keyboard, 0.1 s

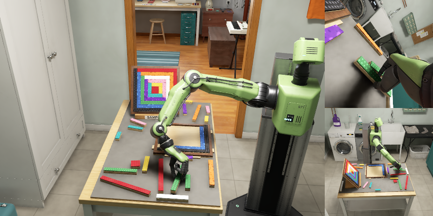R 72 905 1053, -8 92 -39, 95 -4 -30, 7, tips 15 31 124, 15 63 125, 7 44 68, -10 40 60. Base. Camera 946, 0 47 88, 100 0 0

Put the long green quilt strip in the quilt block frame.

> d11 r11 w7 q4 l3 x7 middle 0 0 -1 ring 0 1 -2
